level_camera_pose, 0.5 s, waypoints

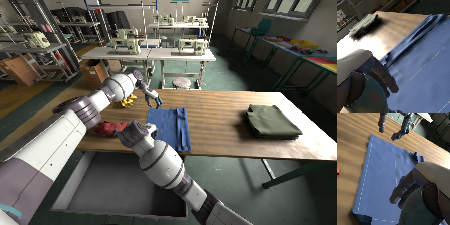R -113 590 356, 0 100 -4, 37 4 93, 45, tips 22 26 153, 30 91 155, 6 91 155. L -117 599 671, 6 100 -2, -96 7 27, 35, tips 21 -30 153, 30 -86 154, 6 -86 154. Base. Head 0 45. Camera 1471, 0 71 71, 100 0 0
R472648339500600496537504593045t500500500i500500500m500500500 L471650418506600498404507527035t500500500i500500500m500500500 B500500500 E500500

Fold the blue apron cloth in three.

R464652337500600500573500568045 L466654421499600500406500534036i500499500m500499500
